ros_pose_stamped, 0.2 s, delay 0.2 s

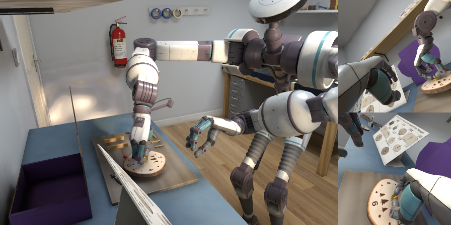R 796 -127 50, 0 0 -100, 85 53 0, 7, tips 23 37 134, 27 74 135, 9 55 81. L 702 37 126, 81 -10 -58, -57 8 -82, 31, tips 21 -32 153, 30 -83 155, 6 -84 154. Base. Camera 1281 524 551, -64 -67 -37, -72 70 -2
right_pose: {position: {x: 0.7958, y: -0.1274, z: 0.0501}, orientation: {x: -0.487, y: -0.873, z: -0.001, w: 0.001}}
right_gripper: {position: 0.0074}
right_thumb: {thumb_x: 0.0228, thumb_y: 0.0370, thumb_z: 0.1336}
right_index: {index_x: 0.0266, index_y: 0.0742, index_z: 0.1355}
right_middle: {middle_x: 0.0089, middle_y: 0.0552, middle_z: 0.0810}
left_pose: {position: {x: 0.7018, y: 0.0371, z: 0.1262}, orientation: {x: -0.584, y: 0.669, z: -0.342, w: 0.307}}
left_gripper: {position: 0.0307}
left_thumb: {thumb_x: 0.0211, thumb_y: -0.0323, thumb_z: 0.1535}
left_index: {index_x: 0.0298, index_y: -0.0830, index_z: 0.1546}
left_middle: {middle_x: 0.0059, middle_y: -0.0838, middle_z: 0.1541}
base: {forward: 0.0000, left: 0.0000, turn_left: 0.000}

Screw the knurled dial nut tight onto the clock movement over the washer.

right_pose: {position: {x: 0.7944, y: -0.1275, z: 0.0493}, orientation: {x: -0.706, y: -0.708, z: -0.002, w: -0.002}}
right_gripper: {position: 0.0000}
right_thumb: {thumb_x: 0.0245, thumb_y: 0.0459, thumb_z: 0.1297}
right_index: {index_x: 0.0277, index_y: 0.0662, index_z: 0.1315}
right_middle: {middle_x: 0.0089, middle_y: 0.0555, middle_z: 0.0799}
left_pose: {position: {x: 0.7019, y: 0.0371, z: 0.1261}, orientation: {x: -0.584, y: 0.669, z: -0.342, w: 0.307}}
left_gripper: {position: 0.0309}
left_thumb: {thumb_x: 0.0209, thumb_y: -0.0323, thumb_z: 0.1535}
left_index: {index_x: 0.0298, index_y: -0.0834, index_z: 0.1541}
left_middle: {middle_x: 0.0059, middle_y: -0.0838, middle_z: 0.1547}
